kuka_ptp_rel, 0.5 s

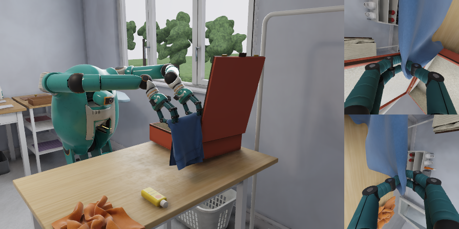R joints 101 28 -78 64 -122 64 -119, 705 -4 276, 70 5 -71, 71 6 70, 4, tips 0 -9 143, 12 13 146, -12 12 145. L joints 94 52 -76 81 -123 64 -117, 698 188 276, 71 6 -71, -71 -5 -71, 4, tips 0 16 145, 12 -6 145, -12 -4 146. Torso joints 484. Base. Camera 1547 -903 624, -66 71 -25, 73 68 -1

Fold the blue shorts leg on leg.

R: PTP_REL {A1 0.06, A2 0.21, A3 0.01, A4 0.43, A5 0.00, A6 0.18, A7 0.19}
R: GRIP(0.0)
L: GRIP(0.0)
